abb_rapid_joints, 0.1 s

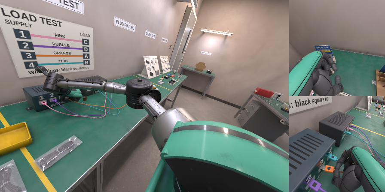R joints 103 39 -96 71 46 -80 129, 731 -323 45, 44 6 -90, 16 -99 0, 0, tips 18 39 107, 19 51 108, 6 45 62, -11 44 55, -22 42 51. L joints 101 69 -45 107 70 -98 76, 546 329 323, 26 -33 -91, -78 -63 0, 4, tips 17 -33 107, 18 -61 107, 6 -43 74, -10 -40 66, -22 -39 59. Torso joints 154. Base. Head -59 21. Camera 158 -80 421, 38 -81 -46, -83 -51 21
T_ROB_R: MoveAbsJ [102.5,38.9,-96.0,70.8,46.3,-79.9,128.7], vmax, fine, tool0;
T_ROB_R: g_MoveTo 0.0;
T_ROB_R: Set_thumb [17.8,39.3,106.7];
T_ROB_R: Set_index [19.4,51.1,108.3];
T_ROB_R: Set_middle [6.2,45.1,62.4];
T_ROB_R: Set_ring [-10.5,43.6,55.4];
T_ROB_R: Set_little [-21.8,42.1,50.5];
T_ROB_L: MoveAbsJ [101.4,68.8,-45.4,107.1,70.4,-98.4,75.7], vmax, fine, tool0;
T_ROB_L: g_MoveTo 4.2;
T_ROB_L: Set_thumb [17.5,-33.0,106.6];
T_ROB_L: Set_index [18.5,-61.3,107.4];
T_ROB_L: Set_middle [5.8,-43.2,74.0];
T_ROB_L: Set_ring [-10.3,-40.1,65.9];
T_ROB_L: Set_little [-21.7,-39.2,59.4];
Set_torso [154.3];
Set_base [0.0,0.0,0.0];
Set_head [-59.3,20.6];

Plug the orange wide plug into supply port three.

T_ROB_R: MoveAbsJ [102.1,34.9,-95.4,66.4,46.4,-83.7,132.1], vmax, fine, tool0;
T_ROB_R: g_MoveTo 0.5;
T_ROB_R: Set_thumb [19.8,54.3,96.7];
T_ROB_R: Set_index [22.4,36.2,97.3];
T_ROB_R: Set_middle [6.2,44.6,63.0];
T_ROB_R: Set_ring [-9.9,43.6,55.3];
T_ROB_R: Set_little [-21.1,41.3,51.3];
T_ROB_L: MoveAbsJ [101.3,68.8,-45.4,107.0,70.4,-98.3,75.6], vmax, fine, tool0;
T_ROB_L: g_MoveTo 4.4;
T_ROB_L: Set_thumb [17.3,-32.4,106.6];
T_ROB_L: Set_index [18.5,-61.0,107.3];
T_ROB_L: Set_middle [5.8,-43.3,74.3];
T_ROB_L: Set_ring [-10.4,-40.1,65.5];
T_ROB_L: Set_little [-21.2,-39.7,58.7];
Set_base [0.1,0.1,0.0];
